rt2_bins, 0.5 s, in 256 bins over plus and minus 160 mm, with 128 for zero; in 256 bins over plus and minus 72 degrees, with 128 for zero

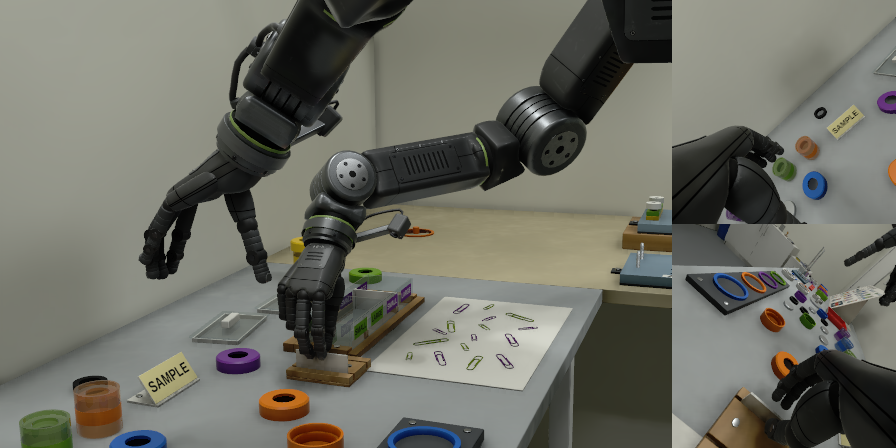R 431 87 39, 0 5 -100, 1 100 5, 16, tips 12 25 104, 20 54 105, 5 54 106, -8 34 55, -18 33 50. L 440 301 182, 0 0 -100, -100 0 0, 81, tips 13 10 103, 18 -89 104, 3 -90 105, -11 -90 102, -24 -88 86. Camera 16 1004 385, 39 -90 -20, -92 -39 -3

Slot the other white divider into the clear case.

0 128 128 125 128 128 128 228 128 131 129 128 126 129 128 123 128 128 128 128 128 128 128 128 128 128 128 128 128 0 128 128 128 128 128 128 128 128 128 128 128 128 128 128 128
